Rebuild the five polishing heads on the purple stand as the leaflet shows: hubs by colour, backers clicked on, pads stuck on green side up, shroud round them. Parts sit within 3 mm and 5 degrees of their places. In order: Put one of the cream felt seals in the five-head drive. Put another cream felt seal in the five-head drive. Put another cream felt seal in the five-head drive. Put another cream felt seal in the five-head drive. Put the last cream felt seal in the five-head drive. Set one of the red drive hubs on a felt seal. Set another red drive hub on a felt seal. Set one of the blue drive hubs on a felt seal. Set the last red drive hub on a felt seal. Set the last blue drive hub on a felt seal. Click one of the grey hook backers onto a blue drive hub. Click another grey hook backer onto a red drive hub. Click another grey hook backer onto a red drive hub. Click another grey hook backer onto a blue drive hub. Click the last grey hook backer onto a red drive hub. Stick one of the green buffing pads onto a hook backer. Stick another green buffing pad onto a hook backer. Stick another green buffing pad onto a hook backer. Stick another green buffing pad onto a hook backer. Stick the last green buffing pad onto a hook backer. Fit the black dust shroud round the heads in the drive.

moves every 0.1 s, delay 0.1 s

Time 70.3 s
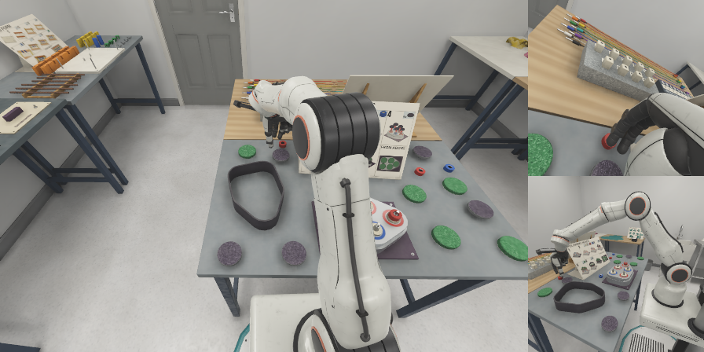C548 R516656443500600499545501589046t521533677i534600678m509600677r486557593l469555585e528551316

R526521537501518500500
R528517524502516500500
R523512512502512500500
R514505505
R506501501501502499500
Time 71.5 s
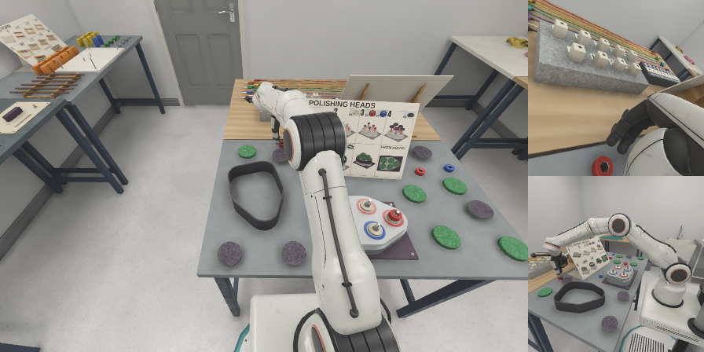C549 R527665458501600500568500574046t521533677i534600678m509600677r486557593l469555585e527570333

hold
hold
R503509497
R505518495500500501500
R504520496
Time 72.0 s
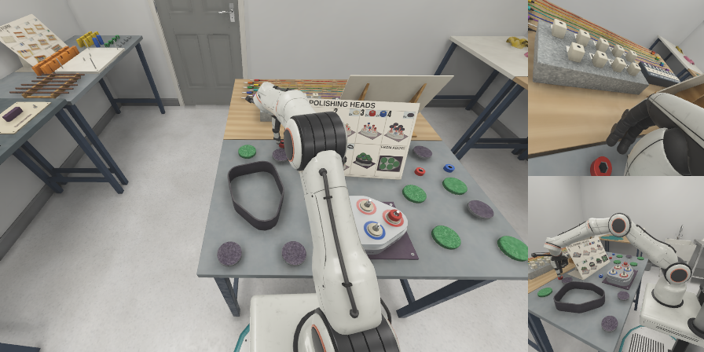C549 R528667458501600500568500574046t521533677i534600678m509600677r486557593l469555585e527570333

R502516498
R501509498
hold
Ri499500500
R500501499
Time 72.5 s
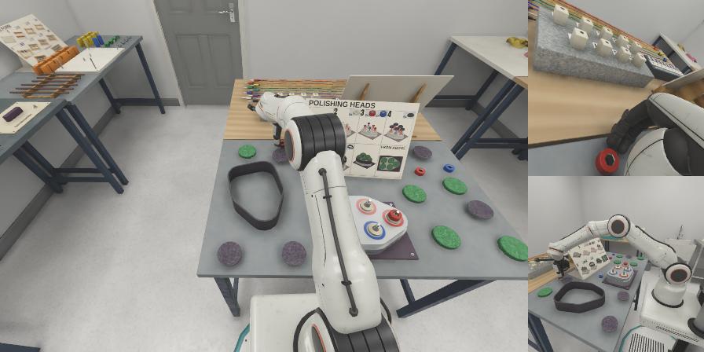C549 R528674457500600500568500574045t521533677i534600678m509600677r486557593l469555585e528571334

Rt500503500i499496500m500498501
Rt500506500i500495500m500496501
R501500498i500494500m500496500
Rt500505500i500494500m500494500
Rt500505500i500494500m500495500
Rt500505500i500494500m500495500
R500500499t500500499i500499500m500494500
